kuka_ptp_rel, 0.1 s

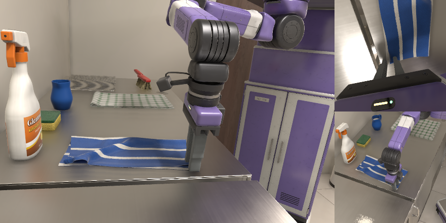R joints 38 96 -105 86 -82 83 -88, 861 -18 920, -10 -10 -99, -71 -69 14, 22. Torso joints 407. Camera 1330 208 1182, -81 -52 -28, -56 83 8

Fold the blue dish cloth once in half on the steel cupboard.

PTP_REL {A1 0.10, A2 0.04, A3 0.00, A4 0.27, A5 -0.01, A6 -0.03, A7 0.15}
GRIP(16.1)
